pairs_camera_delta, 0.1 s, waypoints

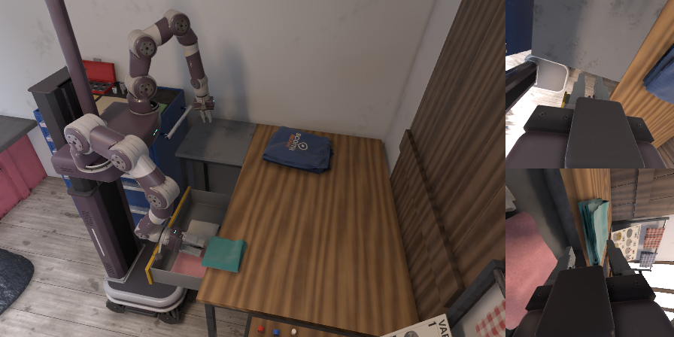R -209 312 1258, 94 35 5, 30 -70 -65, 62. L -231 -252 1637, 7 68 73, 100 -4 -6, 20. Base. Camera 1865, 3 -77 -64

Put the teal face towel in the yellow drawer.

R: position x=+2 y=+1 z=-1 rotation rx=+0.2 ry=+0.1 rz=+0.1 | L: position x=+0 y=+0 z=+1 rotation rx=-0.1 ry=+0.2 rz=-0.2 | base forward=+0 left=-1 turn_left=+0.0
